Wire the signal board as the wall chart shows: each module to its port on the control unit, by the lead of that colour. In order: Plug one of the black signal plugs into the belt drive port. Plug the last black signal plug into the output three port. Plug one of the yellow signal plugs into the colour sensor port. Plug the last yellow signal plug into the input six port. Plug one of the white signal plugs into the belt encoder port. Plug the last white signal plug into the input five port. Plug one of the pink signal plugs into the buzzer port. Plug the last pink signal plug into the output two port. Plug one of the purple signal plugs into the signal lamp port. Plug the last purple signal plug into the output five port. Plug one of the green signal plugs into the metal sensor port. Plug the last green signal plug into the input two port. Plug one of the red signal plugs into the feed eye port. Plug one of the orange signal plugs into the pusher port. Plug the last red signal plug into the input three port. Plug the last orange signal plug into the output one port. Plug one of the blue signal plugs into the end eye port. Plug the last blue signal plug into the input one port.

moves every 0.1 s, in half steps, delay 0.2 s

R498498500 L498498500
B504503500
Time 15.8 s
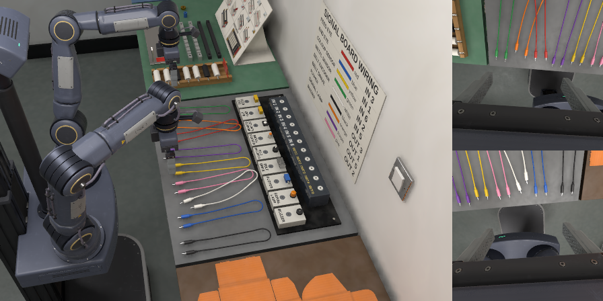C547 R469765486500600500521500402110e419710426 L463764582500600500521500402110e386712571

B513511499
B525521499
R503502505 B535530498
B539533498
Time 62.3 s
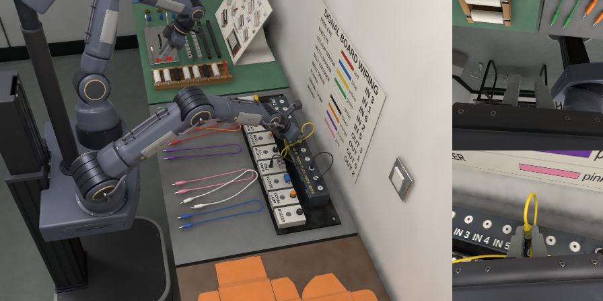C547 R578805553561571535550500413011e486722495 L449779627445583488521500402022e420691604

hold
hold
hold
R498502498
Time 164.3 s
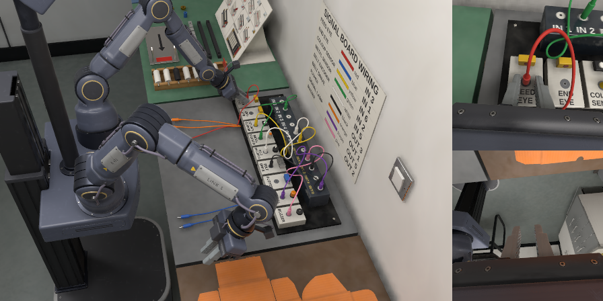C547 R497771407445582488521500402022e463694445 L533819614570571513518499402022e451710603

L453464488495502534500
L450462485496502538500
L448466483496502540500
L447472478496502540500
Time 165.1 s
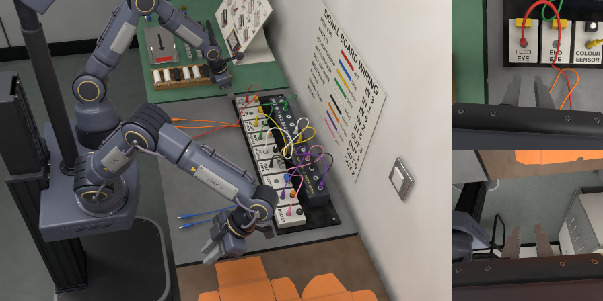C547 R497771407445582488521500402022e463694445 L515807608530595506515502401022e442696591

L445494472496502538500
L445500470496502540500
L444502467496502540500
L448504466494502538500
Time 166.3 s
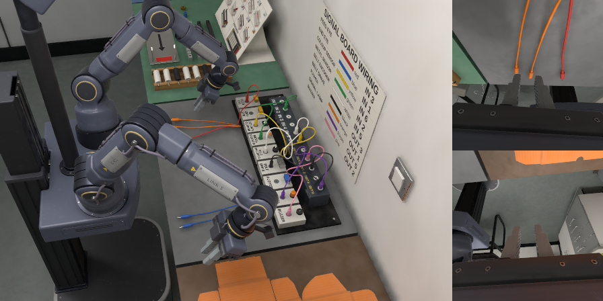C547 R497771407445582488521500402022e463694445 L481811588445584496509501400022e459707581

L475518493496500520500
L484510497498500510500
hold
hold
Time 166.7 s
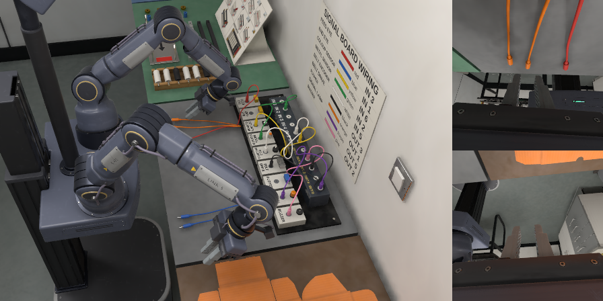C547 R497771407445582488521500402022e463694445 L474815585431572494508500400022e464714581

L500498500500500500500
hold
hold
L478508499
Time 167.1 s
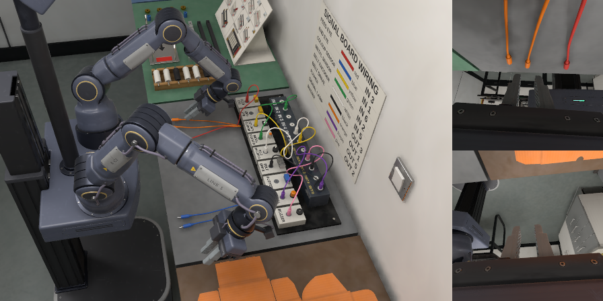C547 R497771407445582488521500402022e463694445 L474815585429571494508500400022e465714580

L458518497500502500500
L441534498
L437546497500502500500
L451548498
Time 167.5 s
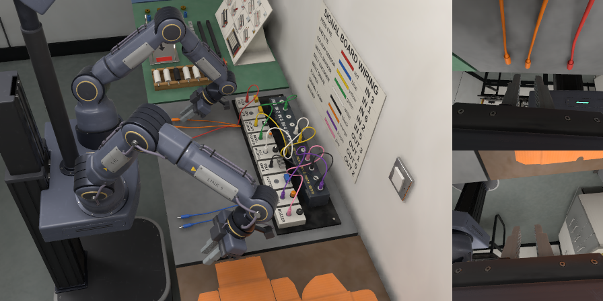C547 R497771407445582488521500402022e463694445 L468818584429570495507500400022e464714581

L476542499500502498500
L490528500
L496514501
L498506502
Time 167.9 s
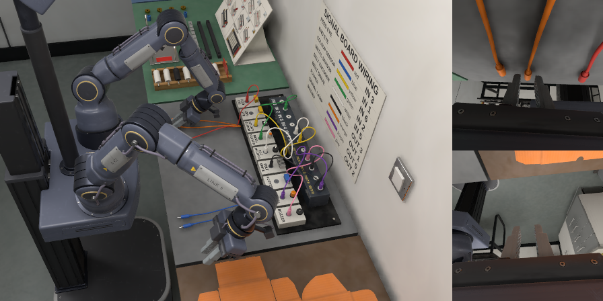C547 R497771407445582488521500402022e463694445 L460828584429571496506500400022e466716581

hold
hold
L498500500500500500478
hold
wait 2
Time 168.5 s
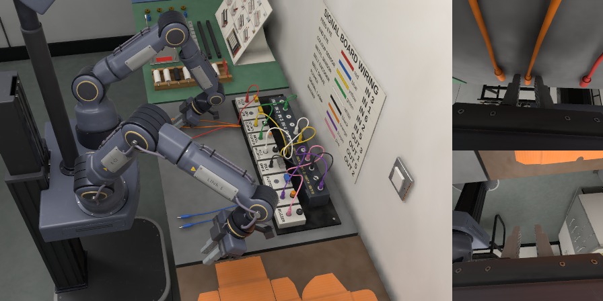C547 R497771407445582488521500402022e463694445 L460829584429571496506500400022e467718581

hold
hold
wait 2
L504480499500500492500
L516456493497502483500
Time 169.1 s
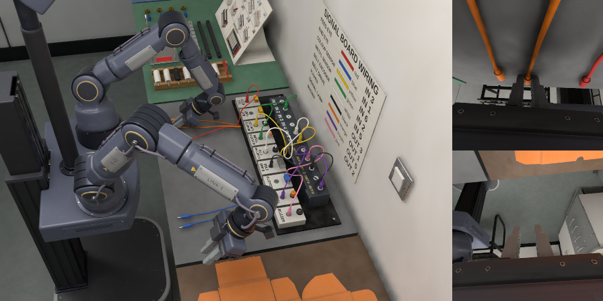C547 R497771407445582488521500402022e463694445 L460829583429571496506500400011e467718581

L533436478496506472500
L551426464497508467500
L563430452496508462500
L569442445495508464500
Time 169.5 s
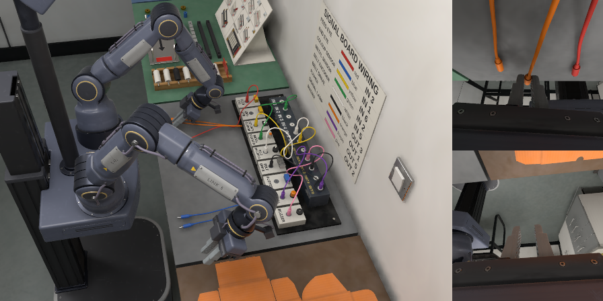C547 R497771407445582488521500402022e463694445 L464822581438578496504498400011e460708581

L570456441495508464500
L575462438495508464500
L577468435494510462500
L578472433494510462500
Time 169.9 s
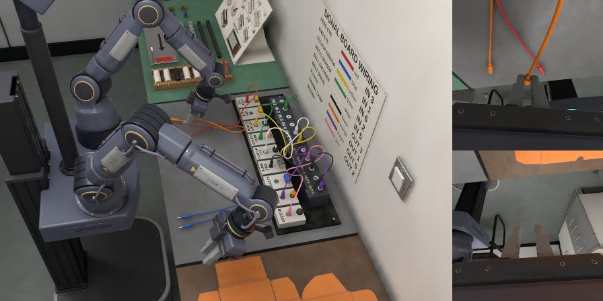C547 R497771407445582488521500402022e463694445 L478809570461592497497495400011e448697577

L580476431494510462500
L580480433493510464500
L580486433493510464500
L580488433493510464500
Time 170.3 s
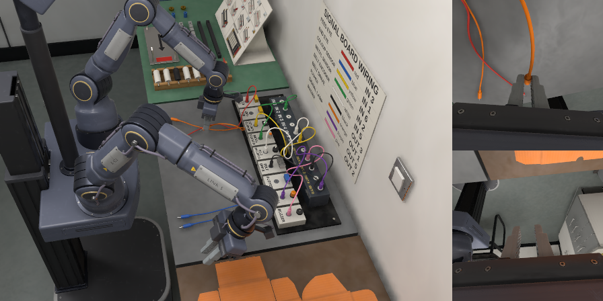C547 R497771407445582488521500402022e463694445 L496803555487599495488494401011e445694573

L579492435493510464500
L580494433494508462500
L582498434492506461500
L586502431492506459500
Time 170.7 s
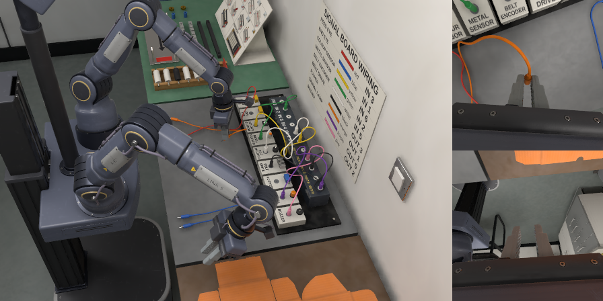C547 R497771407445582488521500402022e463694445 L514800541513599491478494403011e447695567

L588508435492504461500
L588514435492500461500
L584522440494498462500
L581530446496498462500
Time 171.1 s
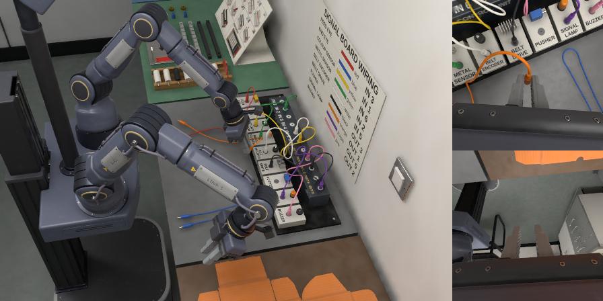C547 R497771407445583488521500402022e463694445 L533801526539591485473495404011e452699559

L565536463495498468500
L550538478496496472500
L531530490498496481500
L517520497500498490500
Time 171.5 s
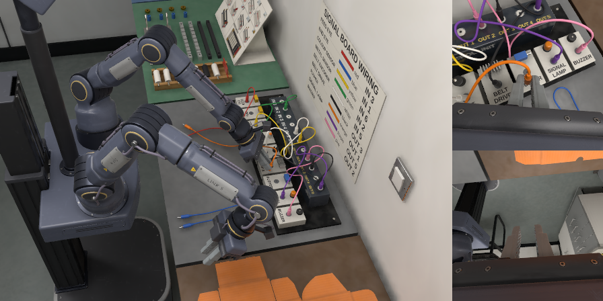C547 R497771407445583488521500402022e463694445 L550807514561577482473498404011e459709544

L506508501499500494500
hold
L497500503
hold
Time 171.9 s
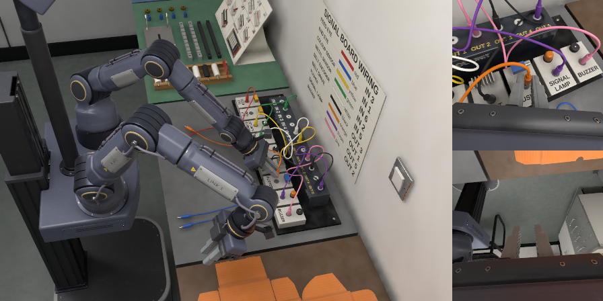C547 R497771407445582488521500402022e463694445 L555812512568570481474500403011e461715537

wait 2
L497498503
hold
L499498504
hold
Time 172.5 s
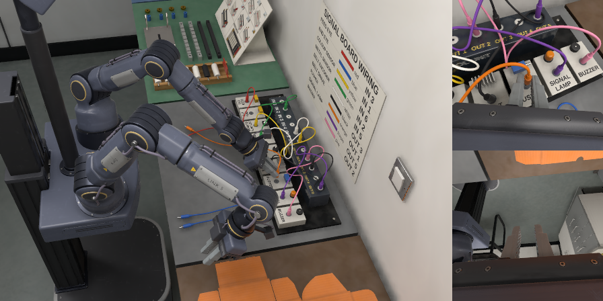C547 R497771407445582488521500402022e463694445 L555812512568571482474500403011e461715537

hold
hold
L498508500
L500516500
L500518502
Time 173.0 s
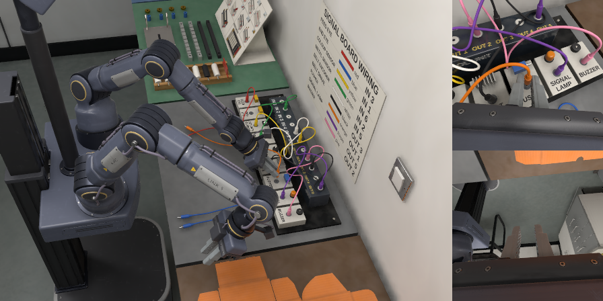C547 R497771407445582488521500402022e463694445 L555812512568571482474500403011e461715538

L498516502
L498510502
hold
hold
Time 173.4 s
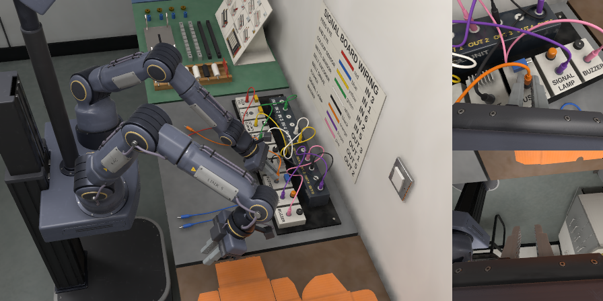C547 R497771407445582488521500402022e463694445 L555816512568571482474500403011e462717536

L498510502
L498518502
L498522502
L498522502
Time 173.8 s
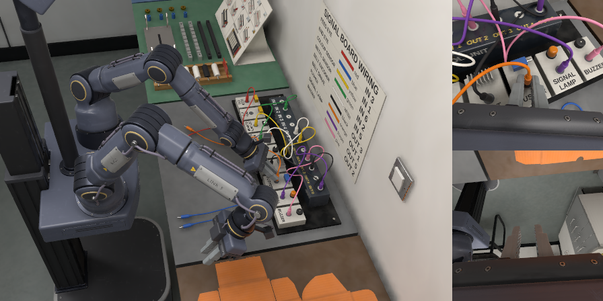C547 R497771407445582488521500402022e463694445 L555817512569570481474500403011e463718536

hold
hold
L498504502
L498496502
hold
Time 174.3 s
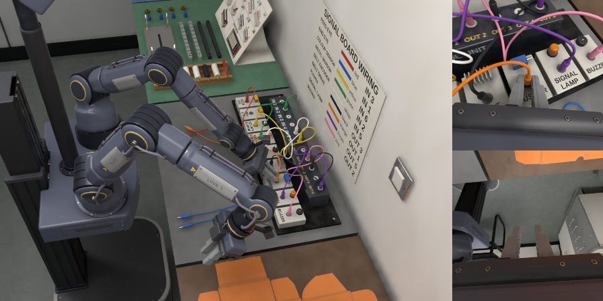C547 R497771407445582488521500402022e463695445 L555819512569570481474500403011e463719535

hold
hold
hold
L498494502500500500515
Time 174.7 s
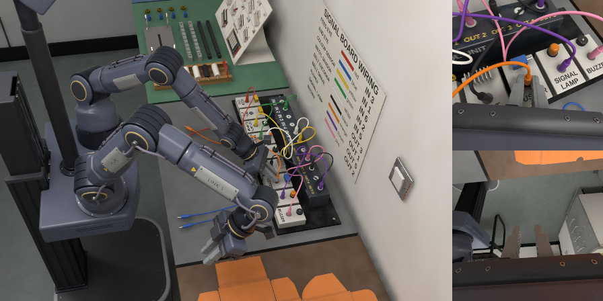C547 R497771407445582488521500402022e463694445 L555819512568571482474500403011e463719536

L498494502500500500511
hold
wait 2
L496500501
L491496504499498504500
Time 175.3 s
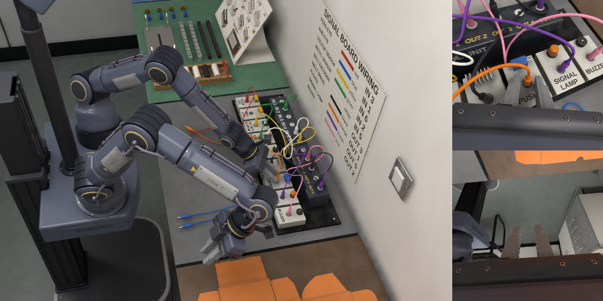C547 R497771407445583488521500402022e463694445 L555818512568571481474500403022e463719536

L478484508500496510500
L464470515498492520500
L448460524496488530500
L438460532494486536500
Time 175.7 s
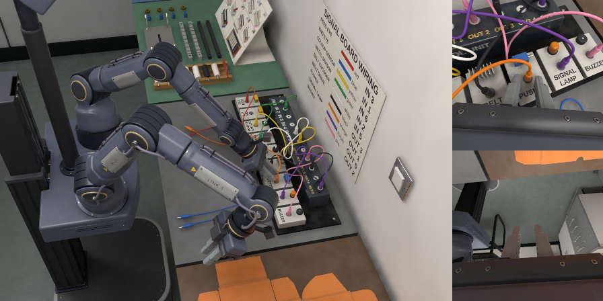C547 R497771407445582488521500402022e463694445 L552816513565574483476498403022e462717537

L435462537496486536500
L436470541496488536500
L435474545494488536500
L434480549494486536500
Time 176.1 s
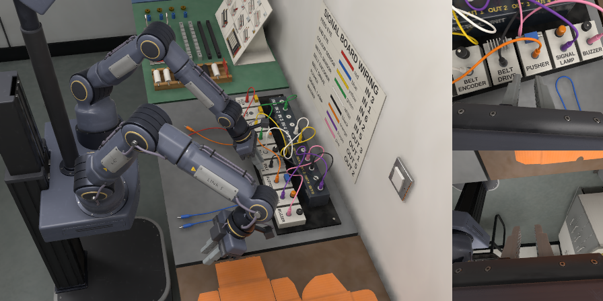C547 R497771407445582488521500402022e463694445 L540808520546587486488491401022e457706547

L434484551496486538500
L436486552496486538500
L438488552494486538500
L437492554494486536500
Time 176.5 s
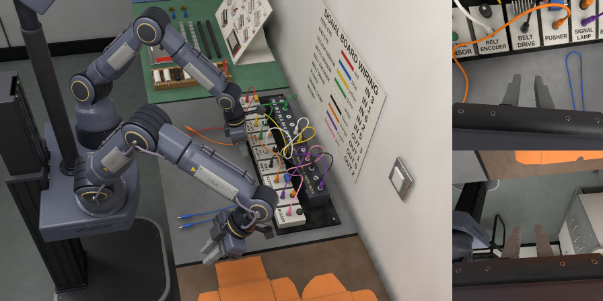C547 R497771407445582488521500402022e463694445 L526804530523596486501485401022e454700558

L437496556496486536500
L439498554496486536500e503504525
L442502553496488536500e507508524
L441504555494488536500e511510527
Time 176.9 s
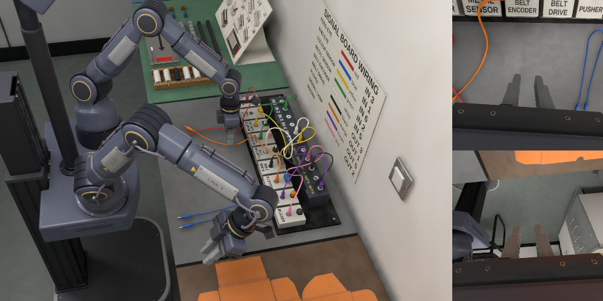C547 R497771407445582488521500402022e463694445 L513803541499599483515484403022e452699567

L439504556494486538500e512512531
L439506556496486538500
L439510554496486536500
L440512551497488534500
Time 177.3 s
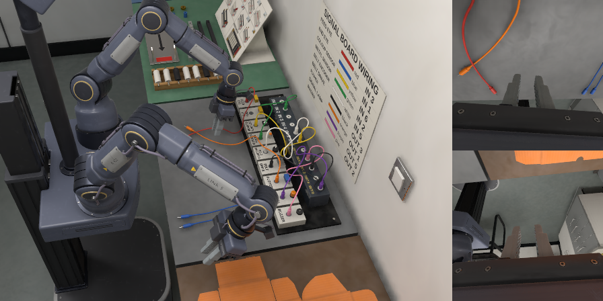C547 R497771407445582488521500402022e463694445 L501803552475594478529486405022e453700573

L438514550496488536500
L441518547494486536500
L440524542494486536500
L444526533495488532500
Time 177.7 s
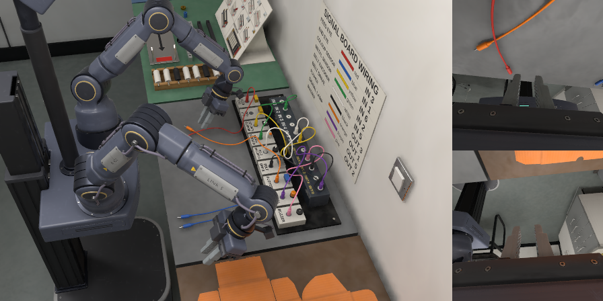C547 R497771407445582488521500402022e463694445 L488806563453584472541493409022e456704579

L455524517497492526500
L474516507499496516500
L489506504501498506500
L496500501
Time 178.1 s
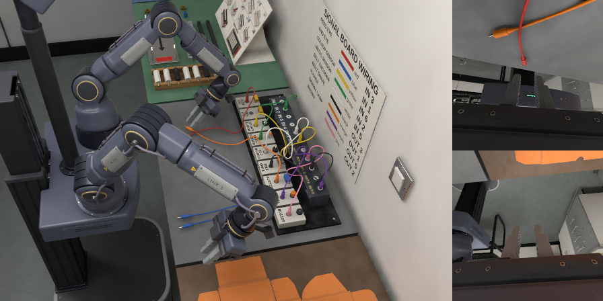C547 R497771407445582488521500402022e463694445 L478812569439571465549499413022e461711584

hold
hold
hold
L485508495500496500500
L470518487500492500500
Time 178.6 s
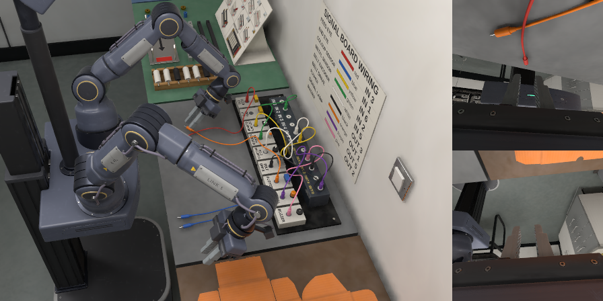C547 R497771407445582488521500402022e463694445 L477812569438571465549500413022e462712584

L451530481500486500500
L440542475498482498500
L446550476498486498500
L457552481500490500500
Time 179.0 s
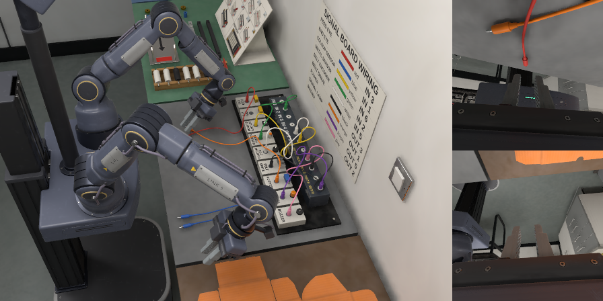C547 R497771407445582488521500402022e463694445 L471816566440571462554501416022e461711585

L474542488
L489530496
L494518499
L498510500
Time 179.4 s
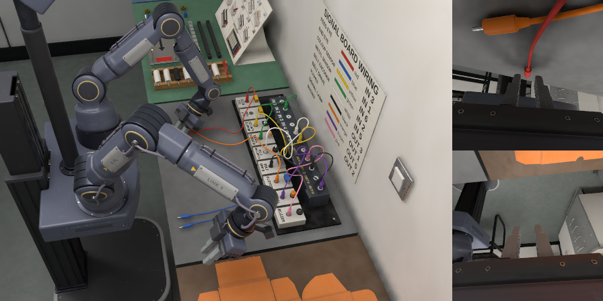C547 R497771407445582488521500402022e463694445 L463827562444571457561500421022e463714587

hold
hold
L498500500500500498478
hold
hold
